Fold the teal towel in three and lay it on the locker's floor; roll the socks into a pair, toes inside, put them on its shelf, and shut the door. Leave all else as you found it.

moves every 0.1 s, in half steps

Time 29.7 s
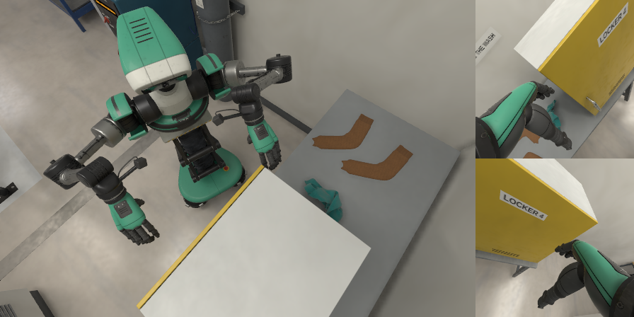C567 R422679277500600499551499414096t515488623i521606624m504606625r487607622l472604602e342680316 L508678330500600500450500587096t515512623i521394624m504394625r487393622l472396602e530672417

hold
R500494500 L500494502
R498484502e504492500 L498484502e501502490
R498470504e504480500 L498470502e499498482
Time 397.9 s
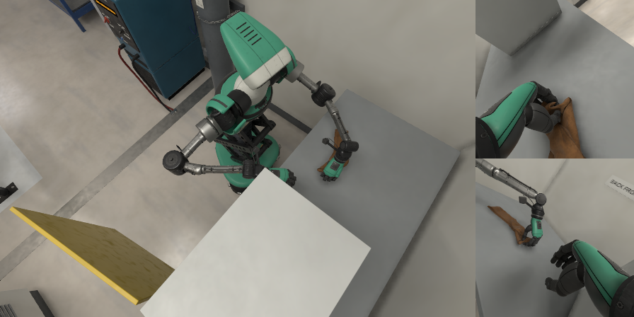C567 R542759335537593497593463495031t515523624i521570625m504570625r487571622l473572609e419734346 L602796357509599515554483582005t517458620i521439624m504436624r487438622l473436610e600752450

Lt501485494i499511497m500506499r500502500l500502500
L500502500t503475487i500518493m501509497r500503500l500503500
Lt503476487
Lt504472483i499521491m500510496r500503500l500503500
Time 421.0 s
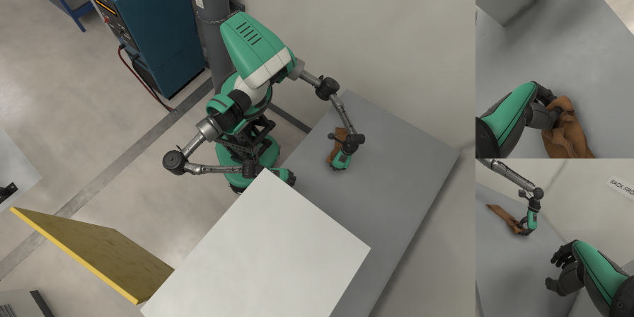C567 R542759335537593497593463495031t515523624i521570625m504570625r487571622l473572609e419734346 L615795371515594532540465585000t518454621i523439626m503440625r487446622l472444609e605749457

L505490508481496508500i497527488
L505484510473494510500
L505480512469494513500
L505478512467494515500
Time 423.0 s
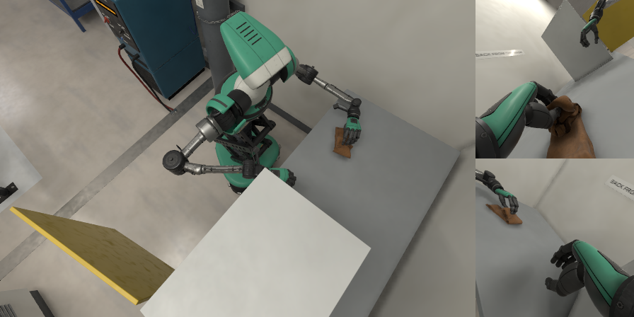C567 R542759335537593497593463495031t515523624i521570625m504570625r487571622l473572609e419734346 L631787397480568430519573565000t519452621i524437627m505440626r487447622l472446609e590774505

L503510514492500501500i496530487
Lr501501499
L500500500500500500500
Lr500501500
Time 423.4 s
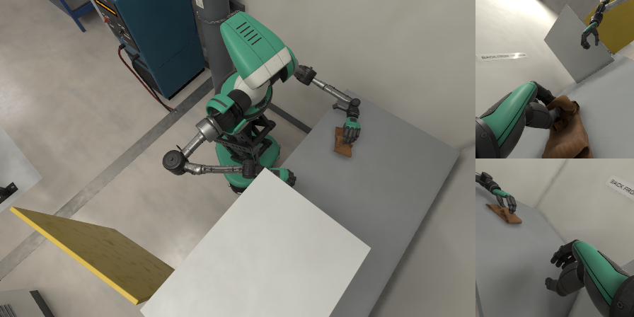C567 R542759335537593497593463495031t515523624i521570625m504570625r487571622l473572609e419734346 L631789400479564426518577562000t518452621i520437627m505440626r488448621l472446609e588775505

hold
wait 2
L498502498t503472483i499528488m500513494r500499500
L498504494t500488494i500518493m500508496r500496500l500497500
L497504492t497511502i500503498m500498499r500489500l500492500
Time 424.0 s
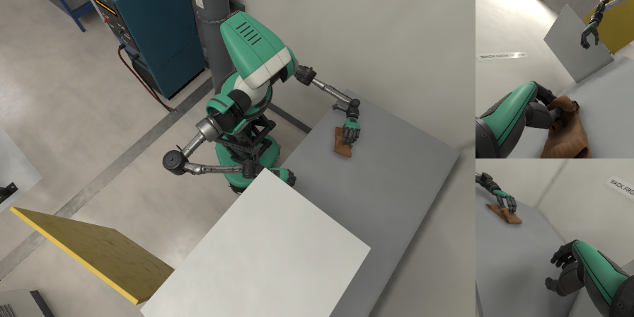C567 R542759335537593497593463495031t515523624i521570625m504570625r487571622l473572609e419734346 L631789399479564426518576562000t518453621i522437627m504440626r487447622l472445609e588776505

L497500492t497512503i499504498m500501499r500494500l500494500e506496498
L498496494t497519503i499497499m500495499r500492500l500492500
L500490498502500500500t498513502i499498500m500498500r500498500l500496500
L502482506504500500500t499513501i500493500m500493500r500493500l500492500
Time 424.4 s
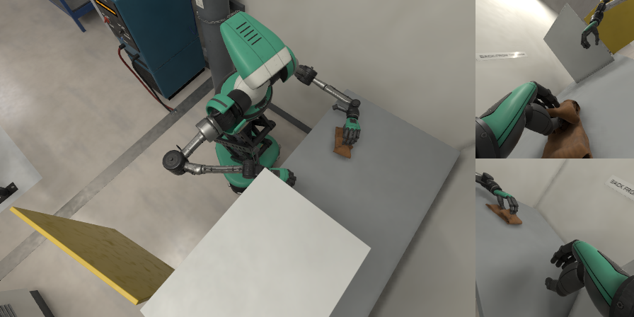C567 R542759335537593497593463495031t515523624i521570625m504570625r487571622l473572609e419734346 L631788398479565427518576562020t515472624i521437625m504437625r487437622l472436609e589775505

L505476514508500499500t500502500i500497500m500498500r500497500l500496500
L506470520514502497500t500504500i500493500m500493500r500492500l500492500
L506466522520502494500t501500500i500497500m500497500r500497500l500497500
L505464518525504492500t500506500i500493500m500493500r500493500l501493500
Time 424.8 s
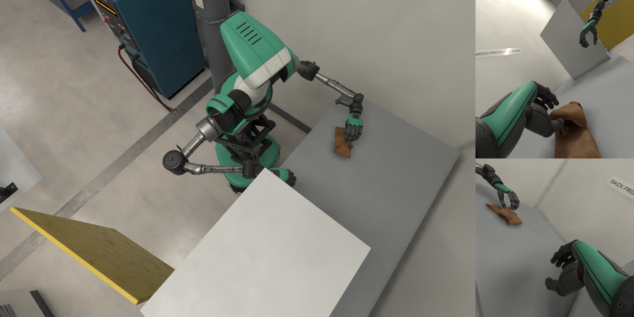C567 R542759335537593497593463495031t515523624i521570625m504570625r487571622l473572609e419734346 L632783402480573435521568570030t515476625i521431625m504431625r487430622l472428609e592770509

L505464512531504491500t500502500i500498500m500498500r500498500l501498500
L503464508535504489500t500506500i500494500m500494500r500494500l500493500
L502464506535504489500t500502500i500498500m500498500r500498500l500498500
L500468500537506489500t500507500i500493500m500493500r500493500l500493500
